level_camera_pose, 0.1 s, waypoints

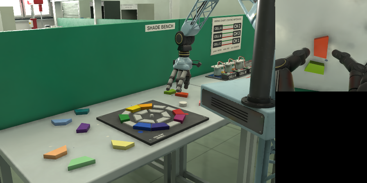R 249 453 1589, -2 100 -2, -56 -3 -83, 56, tips 0 -41 176, 30 125 157, 0 39 178, -30 125 157. Base. Camera 496, -1 29 96, 100 3 0
R562613647498600498444497417056t500500500i500500500m500500500r500500500 B500500500

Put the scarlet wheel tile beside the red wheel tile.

R561619648498600498444497417057t500499500 B500500501
